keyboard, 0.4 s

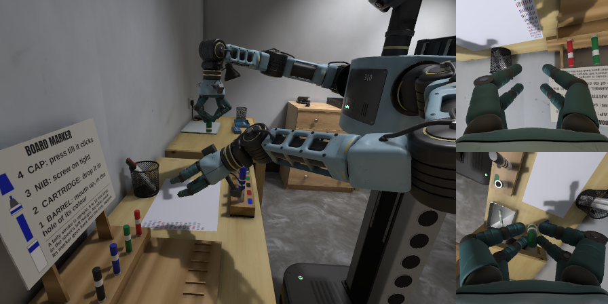R -50 175 800, 0 100 0, -92 0 -38, 16, tips 19 -16 109, 19 16 109, -19 15 130, -19 -14 129. L -99 278 528, -79 57 21, -28 -4 -96, 30, tips 19 23 131, 19 -23 131, -19 -22 131, -19 23 131. Base. Camera 415, 2 34 94, 100 -4 0

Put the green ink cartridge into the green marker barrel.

L> a29 f25 s76 i2 q9 j3 x1
